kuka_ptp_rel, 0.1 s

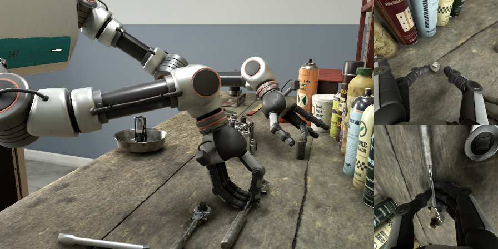R joints 54 16 -46 67 -150 78 35, 739 -139 16, 45 -2 -89, -89 4 -46, 5, tips 0 -17 146, 23 5 145, 0 5 145, -23 6 145. L joints 49 21 -31 55 -119 53 -123, 801 180 52, 58 -44 -68, -60 -80 1, 29, tips 0 26 144, 23 -99 132, 0 -21 145, -23 -100 131. Torso joints 777. Base. Camera 882 -809 342, -36 90 -26, 93 37 0

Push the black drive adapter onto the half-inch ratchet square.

R: GRIP(0.0)
L: PTP_REL {A1 0.30, A2 -0.57, A3 -0.06, A4 -1.08, A5 0.02, A6 -0.43, A7 -0.50}
L: GRIP(24.6)
L: SET_thumb({thumb_x 0.0, thumb_y -2.0, thumb_z -0.1})
L: SET_middle({middle_x 0.0, middle_y 1.8, middle_z -0.3})
